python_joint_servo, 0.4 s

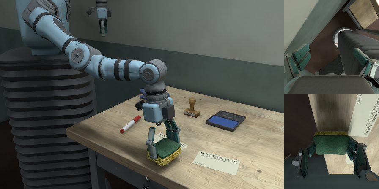R joints 47 43 38 24 -83 17, 437 -587 55, 11 -14 -98, 76 65 -1, 84. L joints -6 143 140 -55 48 -141, 253 289 266, 0 0 -100, 0 -100 0, 120. Torso joints 399. Camera 305 -1234 482, 10 93 -36, 99 -11 -1
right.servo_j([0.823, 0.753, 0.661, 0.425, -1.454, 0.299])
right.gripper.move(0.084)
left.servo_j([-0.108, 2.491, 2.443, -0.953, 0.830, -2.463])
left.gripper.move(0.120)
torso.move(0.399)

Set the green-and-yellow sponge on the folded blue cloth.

right.servo_j([0.799, 0.803, 0.970, 0.486, -1.737, 0.409])
right.gripper.move(0.083)
left.servo_j([-0.109, 2.493, 2.442, -0.952, 0.828, -2.464])
